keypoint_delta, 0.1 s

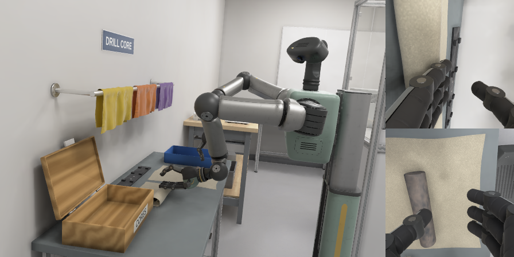R 114 438 1651, 0 100 0, 98 0 -21, 44, tips 0 -32 145, 23 30 147, 0 30 147, -23 30 146. L -80 477 1365, -92 33 21, -32 -94 7, 26, tips 0 36 143, 23 -7 155, 0 -7 155, -23 -7 155. Base. Camera 534, 1 17 98, 100 -7 0

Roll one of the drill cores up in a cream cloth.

R500500500495501502504501500t500500500i500500500m500500500r500500500 L491500502498497499508516497t500500500i500497500m500490502r500499500 B500500500
